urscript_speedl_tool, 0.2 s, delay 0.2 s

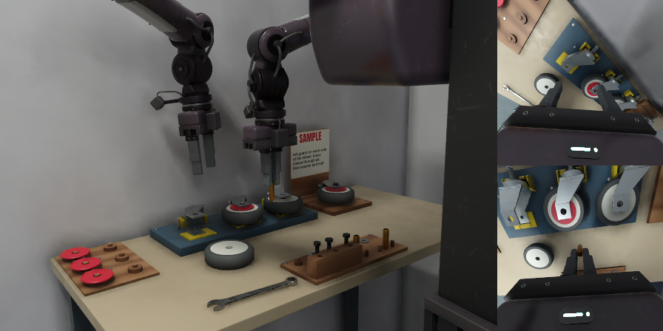R 43 233 979, 1 100 -1, 84 0 55, 10. L -103 198 989, 8 100 -2, 27 0 96, 68. Base. Camera 1202, -1 20 98, 100 3 0

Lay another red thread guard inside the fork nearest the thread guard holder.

speedl(in_tool([0.113, -0.041, 0.026, 0.00, 0.00, -0.04]), a=5) # right
rq_move(255) # right
speedl(in_tool([0.255, -0.094, -0.025, -0.14, -0.02, -1.64]), a=5) # left
rq_move(97) # left
set_base([0.000, 0.000, 0.00])
